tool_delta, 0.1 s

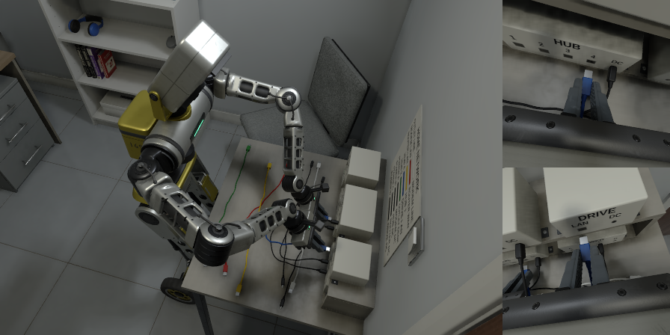R 237 1127 553, 61 77 -18, -28 0 -96, 14. L 287 1240 730, 62 77 -17, -27 0 -96, 14. Base. Camera 1285, 1 79 61, 100 -1 0

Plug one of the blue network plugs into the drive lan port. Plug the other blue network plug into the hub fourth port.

R500500500500500500486 L502500501500500500486 B500500500
